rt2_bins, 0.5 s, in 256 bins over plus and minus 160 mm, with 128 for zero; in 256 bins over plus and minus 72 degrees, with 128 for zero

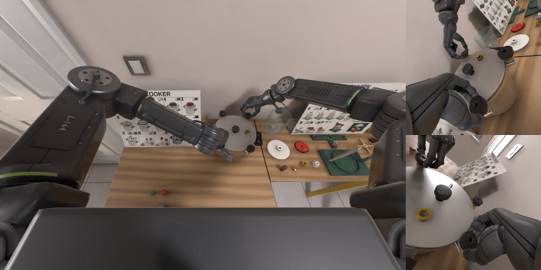R 559 -225 163, 0 0 -100, 31 95 0, 24, tips 9 20 104, 20 57 105, 5 56 105, -9 36 47, -19 35 42. L 394 -77 163, 0 0 -100, -84 54 0, 23, tips 9 -21 104, 20 -57 105, 5 -56 105, -8 -36 47, -18 -35 43. Base. Head 0 58. Camera 126 -1 676, 53 0 -85, 0 -100 0

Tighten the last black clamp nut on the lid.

0 128 128 128 128 128 149 228 129 131 127 128 126 127 128 127 127 128 128 128 128 128 128 128 128 128 128 128 128 230 129 132 130 128 126 129 128 126 129 128 128 128 128 128 128 128 128 128 128 128
